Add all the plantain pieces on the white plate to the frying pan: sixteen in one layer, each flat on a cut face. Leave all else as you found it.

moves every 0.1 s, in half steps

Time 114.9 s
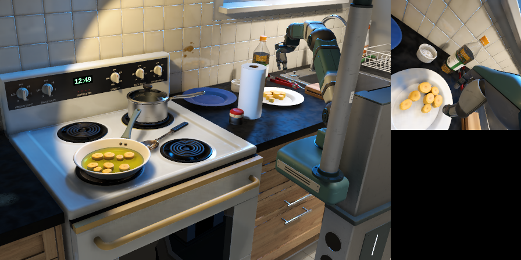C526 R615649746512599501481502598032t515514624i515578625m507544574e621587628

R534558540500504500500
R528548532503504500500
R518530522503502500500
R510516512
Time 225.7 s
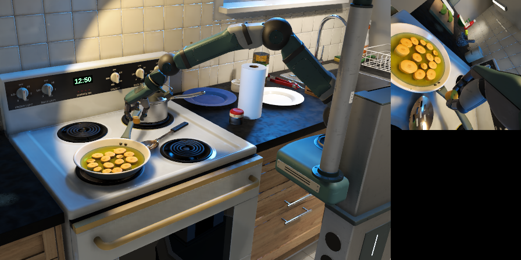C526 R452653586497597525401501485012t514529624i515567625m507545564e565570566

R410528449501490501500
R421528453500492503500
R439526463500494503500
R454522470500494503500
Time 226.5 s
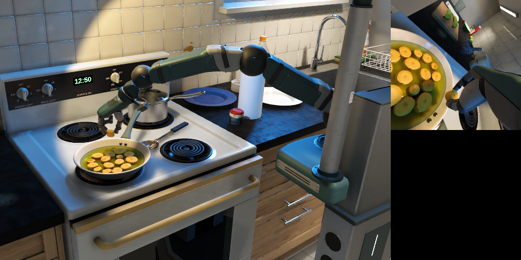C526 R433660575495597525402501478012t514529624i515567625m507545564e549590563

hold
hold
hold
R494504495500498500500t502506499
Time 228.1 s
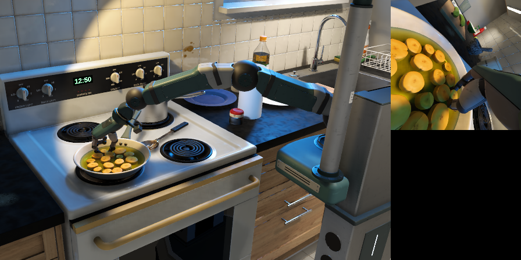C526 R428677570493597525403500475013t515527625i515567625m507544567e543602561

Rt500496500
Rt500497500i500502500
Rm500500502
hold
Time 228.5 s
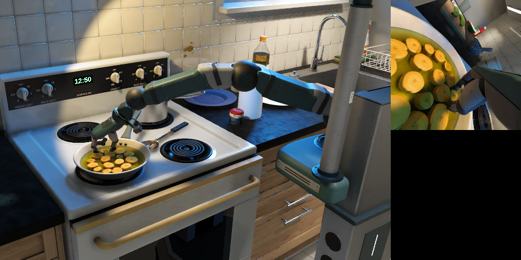C526 R428677570493597525403500475017t515524624i515570625m507543573e543602561

hold
R501488501
R501472501
R501450501
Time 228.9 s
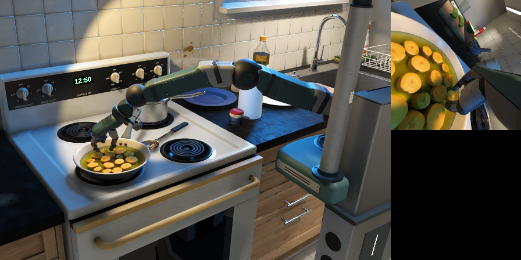C526 R428674570493597525403500475017t515524625i515570625m507543574e544601561

R506432503497502500500t500495500i500505500
R522416512496508499500t500483500i500517500
R540410524493514499500t500479500i500521500
R559416536487522499500
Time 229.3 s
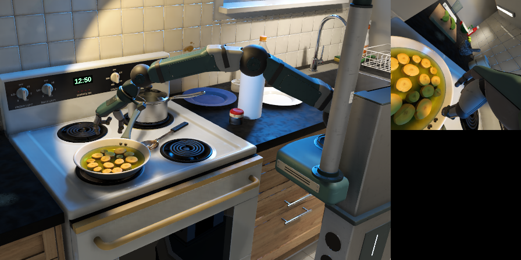C526 R434656573495598521402499482043t515507625i515588626m507543574e549590562

R574428544484528499500
R582442549483532498500
R584452551483532498500
R580464550483532498500
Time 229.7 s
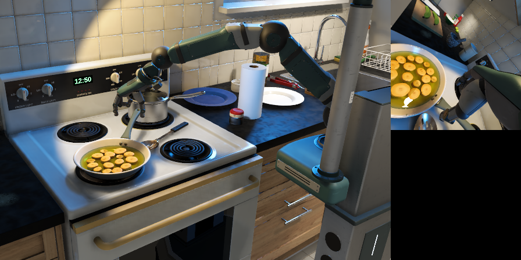C526 R451645582499600509400498505050t515502624i515591626m507543574e563572565

R572474546484528499500
R559482536487524499500
R545486528491518497500
R529492519494512497500
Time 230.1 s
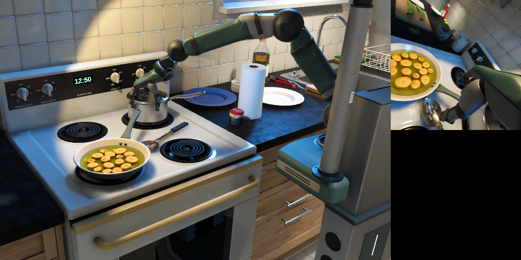C526 R462641588500600501402500521050t515502624i515591626m507543574e573563566

R517496514497508500500
R509498508
hold
hold
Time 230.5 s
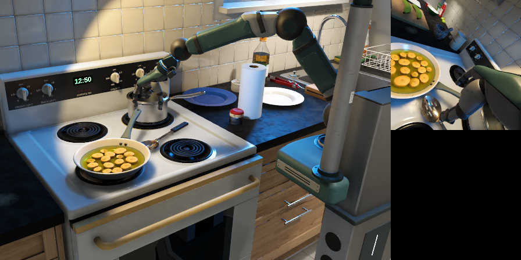C526 R464640590499600500403499524050t515502624i515591626m507543574e575562567

hold
hold
hold
hold
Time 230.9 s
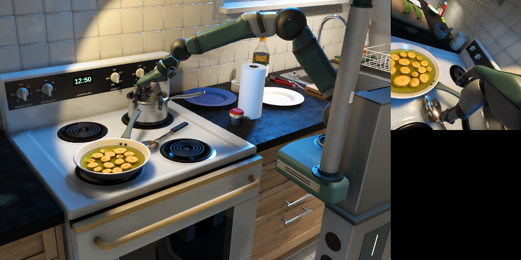C526 R464641590500600500403500524050t515502624i515591626m507543574e575562567

hold
hold
hold
hold
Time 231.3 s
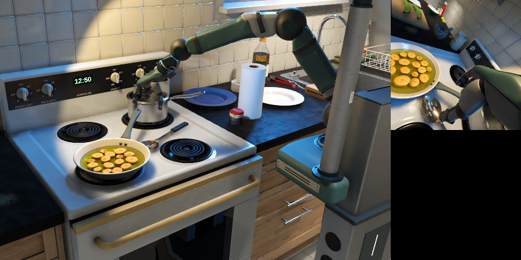C526 R464641590500600500403500523050t515502624i515591626m507543574e575562567

hold
hold
hold
hold
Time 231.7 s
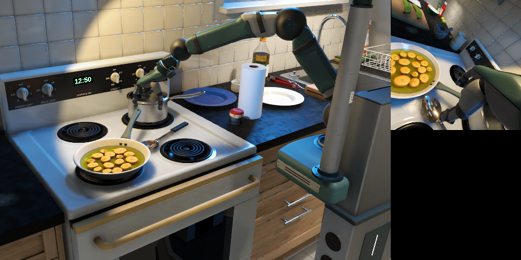C526 R464641590500600500403500523050t515502624i515591626m507543574e575562567

hold
hold
hold
hold
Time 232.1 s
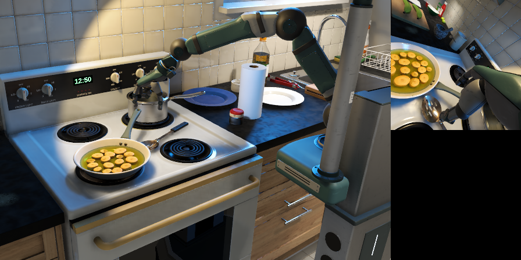C526 R464641590500600500403500523050t515502624i515591626m507543574e575562567

done
